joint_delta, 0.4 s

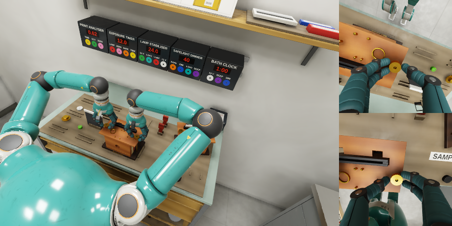R joints 154 62 -103 121 123 -75 162, 385 -84 151, 0 -1 -100, 13 -99 1, 24, tips 0 -21 145, 12 19 146, -12 21 146. L joints 119 58 -58 120 -70 102 -161, 386 82 151, 0 0 -100, -29 96 0, 23, tips 0 21 145, 12 -19 146, -12 -19 146. Torso joints 380. Base. Camera -101 -327 823, 72 15 -68, 32 -94 13

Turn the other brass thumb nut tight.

R463507550501483472254503t500499500i500502500m500500500 L532514462503513473764504t500501500i500498501m500499500
